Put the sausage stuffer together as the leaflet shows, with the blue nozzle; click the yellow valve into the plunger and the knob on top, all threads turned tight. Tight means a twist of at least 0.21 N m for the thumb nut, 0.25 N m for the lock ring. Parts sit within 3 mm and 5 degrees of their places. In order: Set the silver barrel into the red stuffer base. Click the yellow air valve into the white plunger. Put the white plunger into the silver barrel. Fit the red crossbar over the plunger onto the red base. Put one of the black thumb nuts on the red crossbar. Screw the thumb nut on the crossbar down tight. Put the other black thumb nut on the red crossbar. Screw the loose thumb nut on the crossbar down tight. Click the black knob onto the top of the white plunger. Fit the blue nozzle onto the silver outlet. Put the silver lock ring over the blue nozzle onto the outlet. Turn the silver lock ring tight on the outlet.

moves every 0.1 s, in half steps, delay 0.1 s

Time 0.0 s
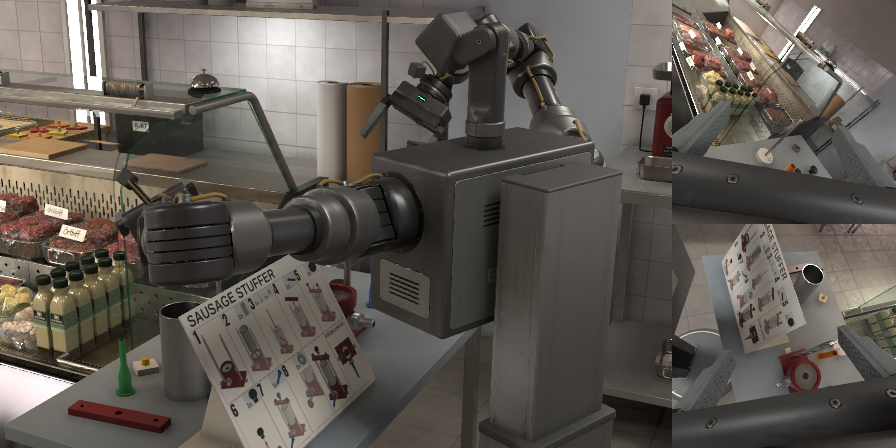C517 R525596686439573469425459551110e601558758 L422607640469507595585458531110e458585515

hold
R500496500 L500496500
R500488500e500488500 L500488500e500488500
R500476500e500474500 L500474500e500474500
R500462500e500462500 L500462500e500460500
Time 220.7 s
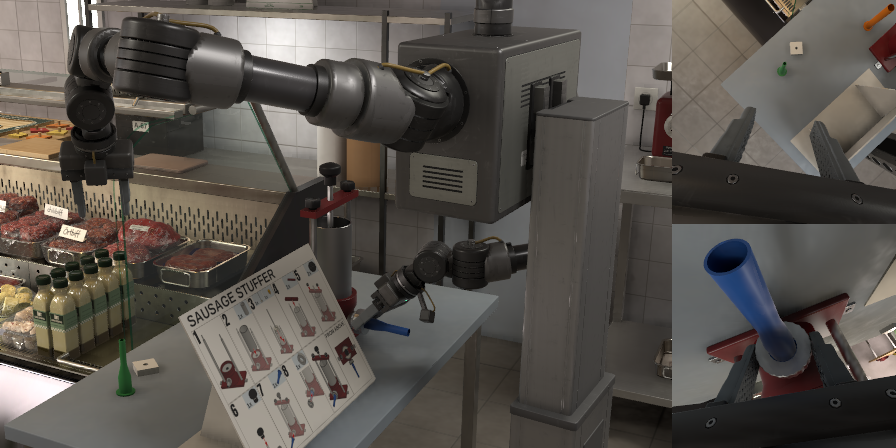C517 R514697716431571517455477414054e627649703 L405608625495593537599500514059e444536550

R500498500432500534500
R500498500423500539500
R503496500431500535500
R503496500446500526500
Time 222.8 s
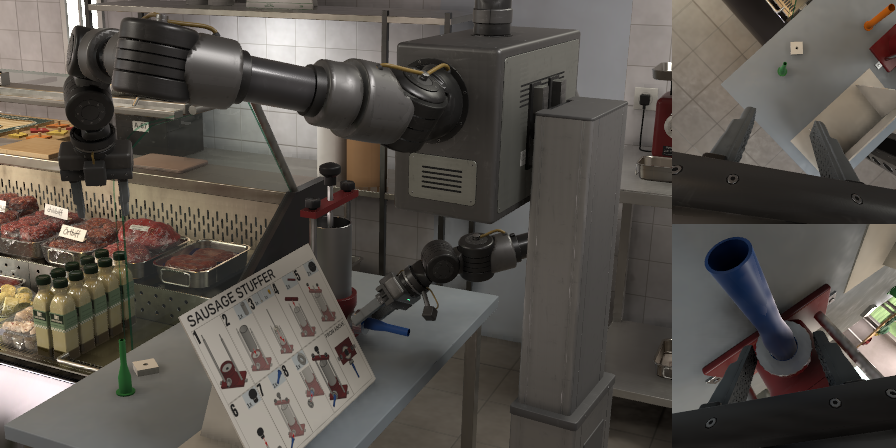C517 R514697716426567508458463417062e630646717 L404609625495593537599500514059e444536550

R503502500562502468500
R503502500560502467500
R503502503568502463500
R504502505578502460500
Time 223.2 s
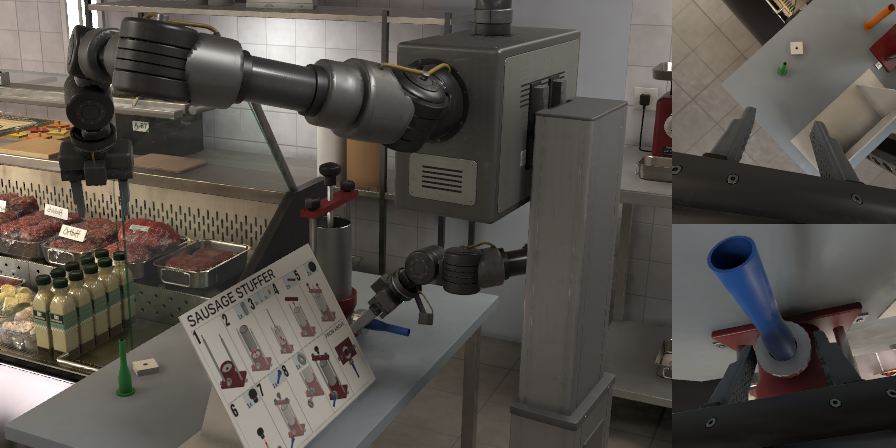C517 R514697716441572536455508411062e619651695 L404609625495593537599500514059e444536550

R504500502569502465500e420494410
R503496500550502473486
R503496503518502491500
R501500502489500506500
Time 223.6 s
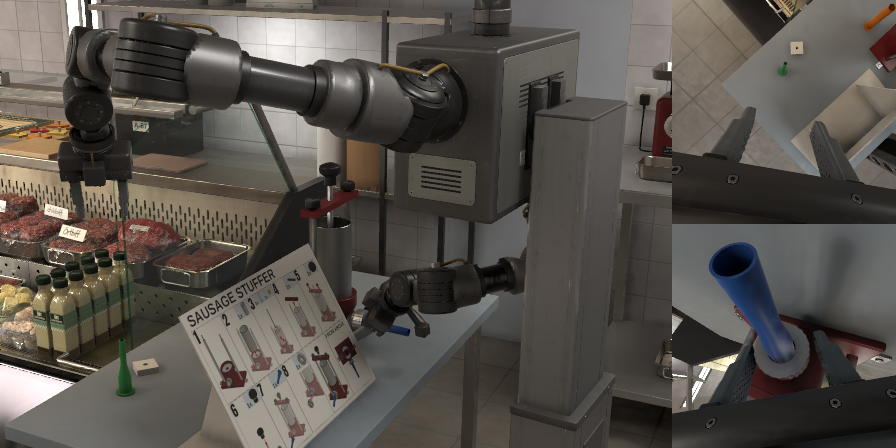C517 R514697716457562566462554425062e604651678 L404609625495593537599500514059e444536550

R501504502458500521500
R499504498432500534500
R499504498426500539500
R497502500432500534493
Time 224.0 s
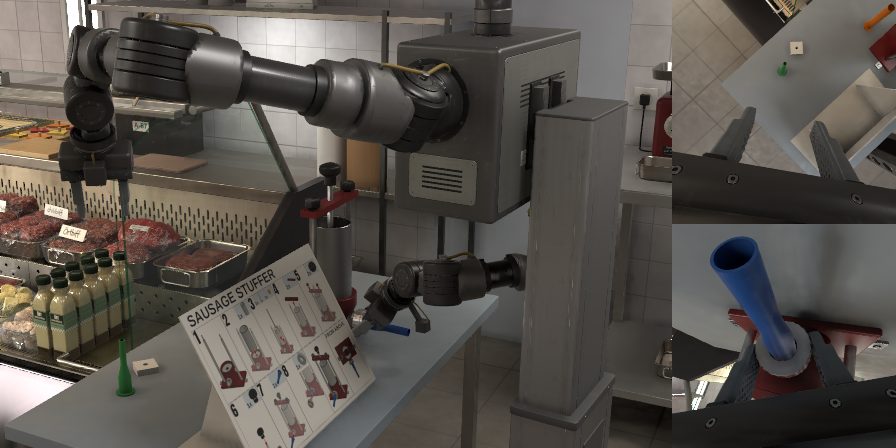C517 R514697716449569552456531415054e611651684 L405609625495593537599500514059e444536550

R497500500438500532504
R497500500440500531500
R498500501438500532500
R500500500438500532500
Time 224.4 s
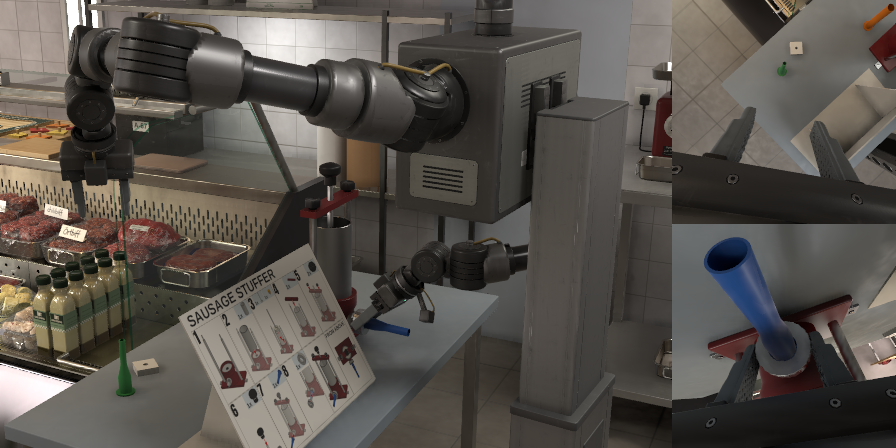C517 R514697716435572524454487412054e627649705 L405608625495593537599500514059e444536550

R500500500432500534500e530472597
R500498500423500539500
R500498500431498535500
R501498502449498526510
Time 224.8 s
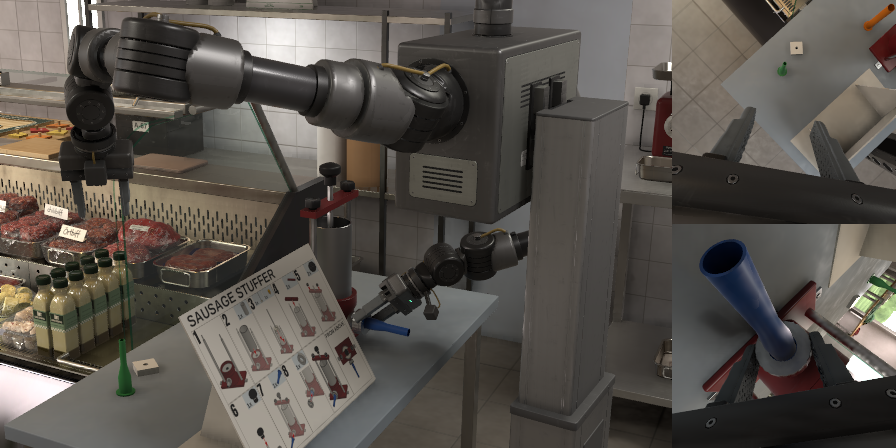C517 R514697716419559494463441428054e633644724 L405609625495593537599500514059e444536550

R501498502481500508508
R503500503511500494500
R503502500541500477500
R503504500565500466500
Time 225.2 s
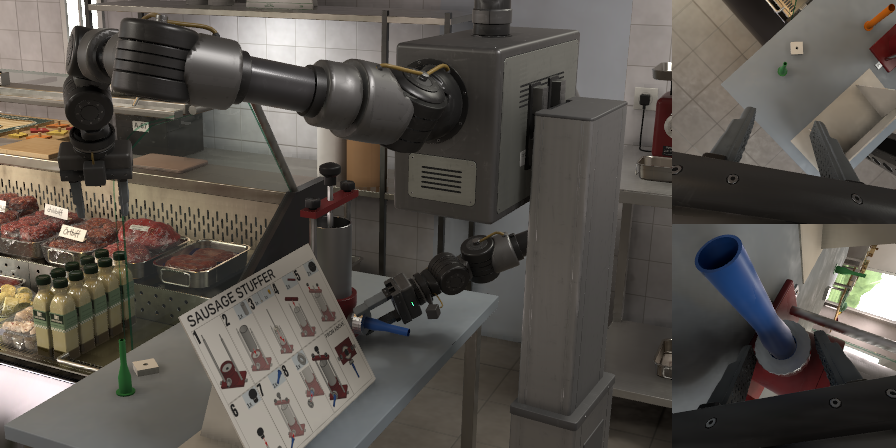C517 R513696716413545480472421445062e633643727 L404609625495593537599500514059e444536550

R500502500572500462500
R500500500569500465500
R500500500563500467500
R503502500562500468500
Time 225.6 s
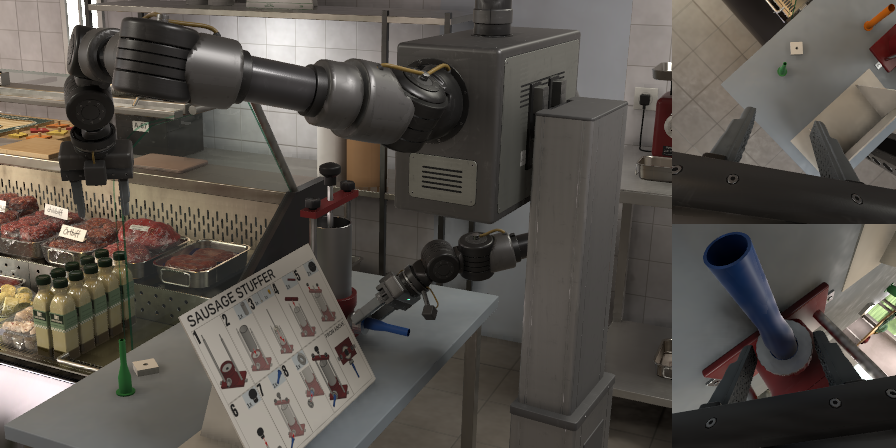C517 R513697716426567506458460418062e631646716 L404609625495593537599500514059e444536550

R503504500562500468500
R504504502562502468500
R503502503569502465500
R503502503577502458500
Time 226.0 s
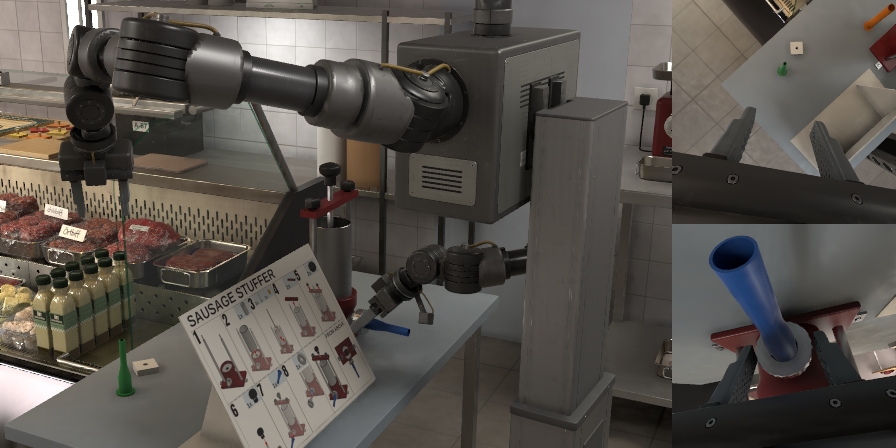C517 R514697716440572534455505411062e620651694 L404609625495593537599500514059e444536550

R504498502571502461500
R501496502554502472486
R501498502526502487500
R501500502497500503500e504496486
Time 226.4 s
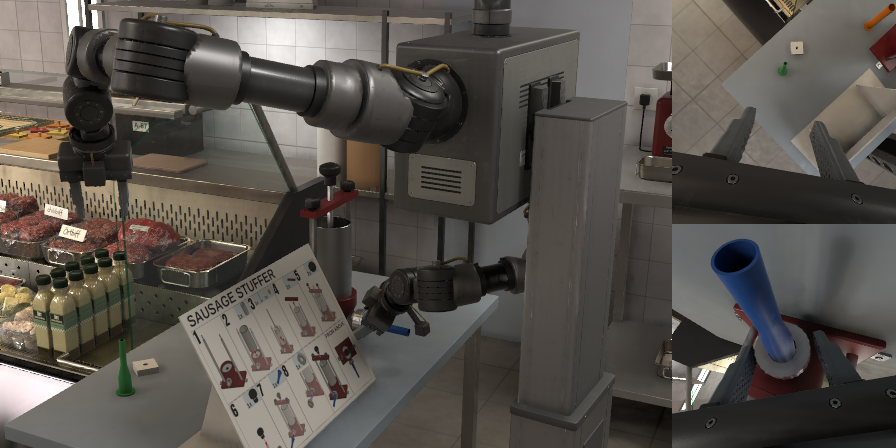C517 R514697717456562565462553424062e605651678 L404609625495593537599500514059e444536550

R499502498462500520500e540498509
R499502498437500533500
R499502498426500539493
R499500498429500537504
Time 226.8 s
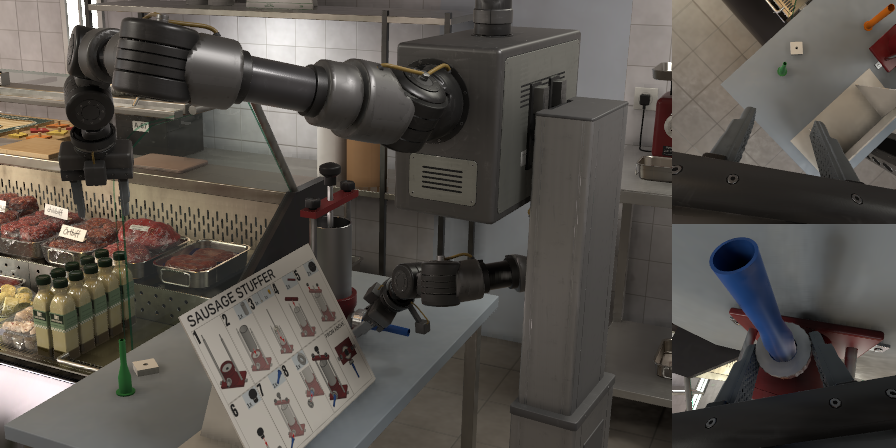C517 R514697717450568554457534416054e610650680 L405609625495593537599500514059e444536550

R497498500437500533500
R497498500440500531500
R497498500440500531500
R500498500438500532500
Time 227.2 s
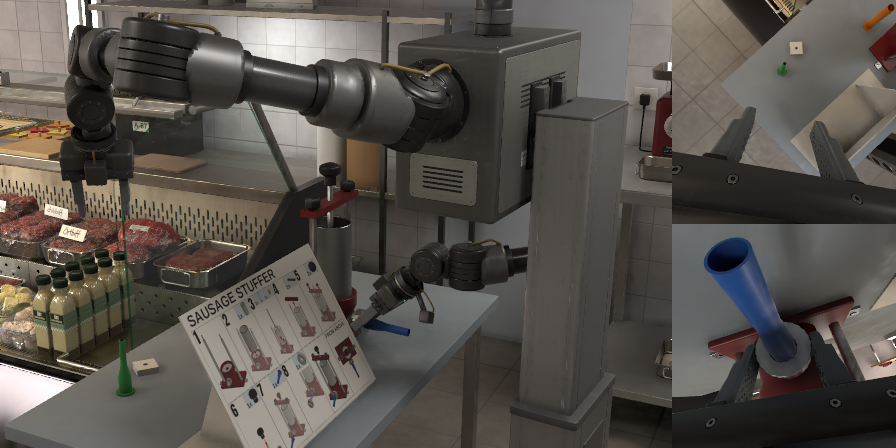C517 R514697716434572521455484412054e626649701 L405608625495593537599500514059e444536550

R500498500435500534500
R500496500425500538500
R501496502428500535500
R501496502443500528500
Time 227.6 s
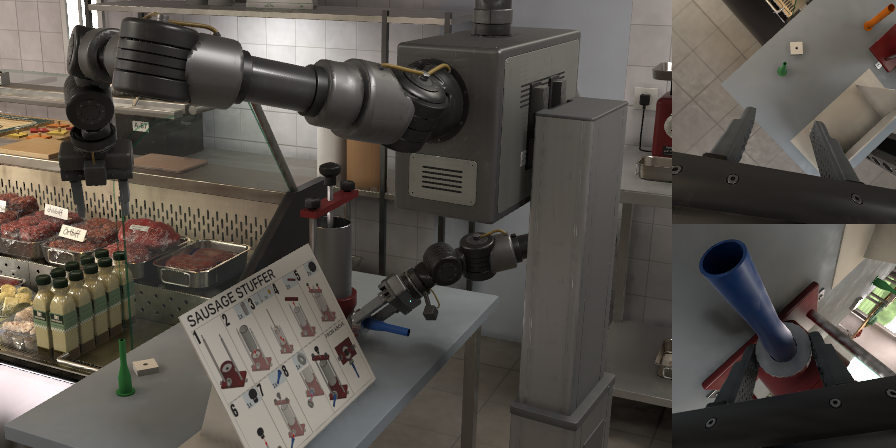C517 R513697715418557492464438430054e633645719 L404609625495593537599500514059e444536550

R503498503473500514510
R503498503503500497508
R503500503535500482500
R501502502562500468500
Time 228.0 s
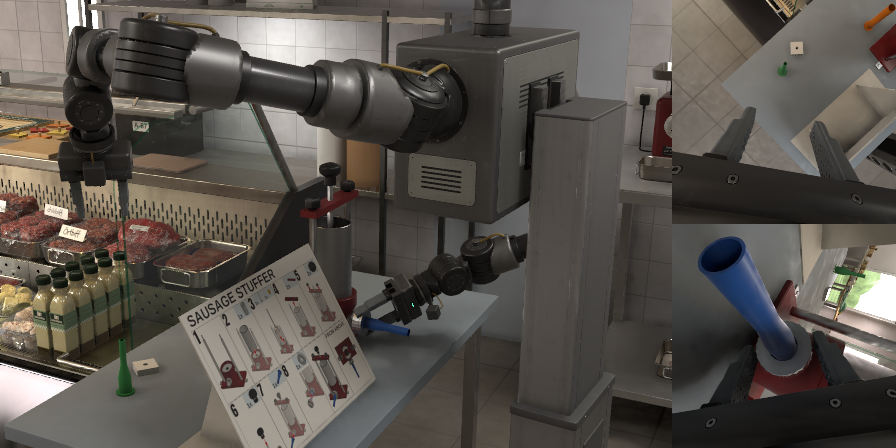C517 R513697716413544480472420446064e633644723 L404609625495593537599500514059e444536550

R501502502572500462500
R500502500571500463500
R500500500565500466500e468522403
R501502502563502467500
